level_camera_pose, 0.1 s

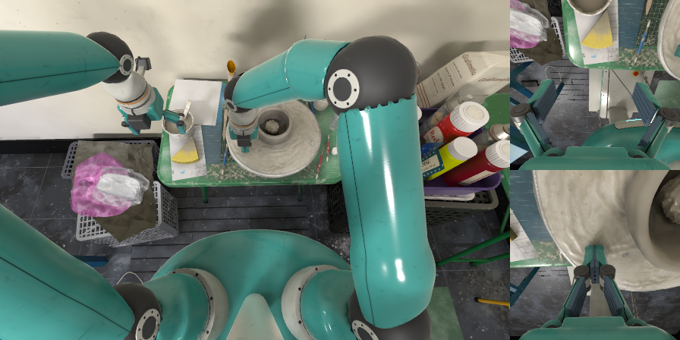R -28 653 347, 0 100 1, 100 0 2, 0. L -225 523 323, 0 100 7, 100 0 2, 96. Camera 736, 0 92 39, 100 0 0
R493663337500600501600500502000 L444631331500600507600500502096

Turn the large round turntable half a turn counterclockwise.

R503664329500600500600500502000
